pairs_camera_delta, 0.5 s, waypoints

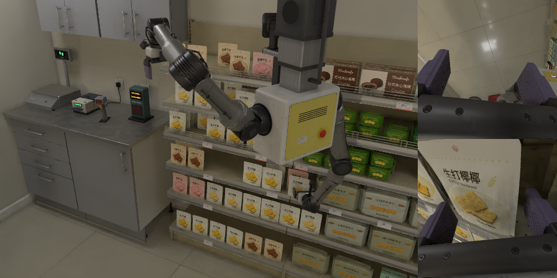R 550 304 2314, -4 -34 94, 100 -2 3, 94. L -187 -258 1544, 1 90 43, 83 -24 50, 94. Base. Camera 1342, -1 -90 -43

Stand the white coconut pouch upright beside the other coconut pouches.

R: position x=-1 y=-9 z=+20 rotation rx=-0.1 ry=+0.0 rz=+0.0 | L: position x=+0 y=+0 z=+0 | base forward=+0 left=+0 turn_left=+0.0
